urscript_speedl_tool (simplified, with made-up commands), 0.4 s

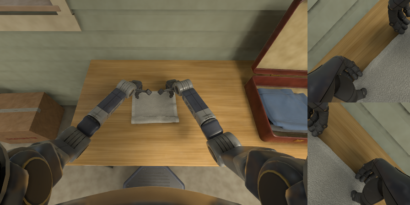R 98 743 491, 0 100 0, -23 0 97, 29, tips 14 25 124, 21 69 125, 4 69 125, -12 70 122, -28 72 109. L -93 742 485, 0 100 0, -18 0 -98, 29, tips 14 -24 125, 21 -69 125, 4 -69 125, -12 -69 122, -28 -71 109. Base. Head 1 60. Camera 1560, 0 87 50, 100 0 0

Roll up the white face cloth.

right: speedl(in_tool([0.000, 0.000, 0.005, 0.00, 0.00, 0.00]), a=5)
right: rq_move(174)
right: set_thumb([0.002, -0.003, 0.002])
right: set_index([0.000, 0.000, 0.000])
right: set_middle([0.000, 0.000, 0.000])
right: set_ring([0.000, 0.000, 0.000])
right: set_little([0.000, 0.000, 0.000])
left: speedl(in_tool([0.000, 0.000, 0.014, 0.00, 0.00, 0.00]), a=5)
left: rq_move(175)
left: set_thumb([0.000, 0.000, 0.000])
left: set_index([0.000, -0.003, 0.000])
left: set_middle([0.000, -0.003, 0.000])
left: set_ring([0.000, 0.000, 0.000])
left: set_little([0.000, 0.000, 0.000])
set_base([0.000, 0.000, 0.000])
set_head([0.00, 0.00])
